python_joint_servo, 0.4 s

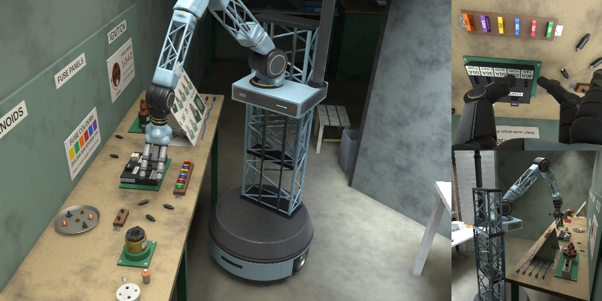R joints 21 39 18 107 -27 36 -15, 709 -100 110, 4 -8 -100, 86 50 0, 42, tips 0 -34 176, 30 124 157, 0 31 178, -30 124 157. Torso joints 575. Camera 1707 895 1003, -71 -48 -52, -57 82 2
arm.servo_j([0.358, 0.676, 0.309, 1.867, -0.472, 0.622, -0.260])
arm.gripper.move(0.042)
arm.move_thumb(0.000, -0.034, 0.176)
arm.move_index(0.030, 0.124, 0.157)
arm.move_middle(0.000, 0.031, 0.178)
arm.move_ring(-0.030, 0.124, 0.157)
torso.move(0.575)

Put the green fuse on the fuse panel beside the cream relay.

arm.servo_j([0.494, 0.713, 0.511, 1.878, -0.581, 0.649, -0.811])
arm.move_index(0.030, 0.125, 0.158)
